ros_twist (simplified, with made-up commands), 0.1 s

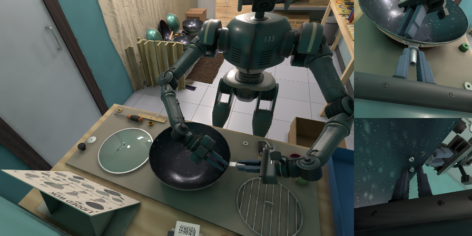R 600 1 100, 22 91 -35, -67 40 62, 15. L 580 67 106, 1 -91 -42, -100 -1 0, 14. Base. Camera 1004 55 748, -63 -35 -69, -40 91 -10

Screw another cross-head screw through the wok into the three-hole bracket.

right_twist: {linear: {x: -0.006, y: 0.001, z: 0.002}, angular: {x: -0.17, y: -1.55, z: 0.85}}
right_gripper: {position: 0.015}
left_twist: {linear: {x: 0.000, y: 0.000, z: 0.000}, angular: {x: 0.00, y: 0.00, z: 0.00}}
left_gripper: {position: 0.000}
cmd_vel: {linear: {x: 0.000, y: 0.000}, angular: {z: 0.00}}
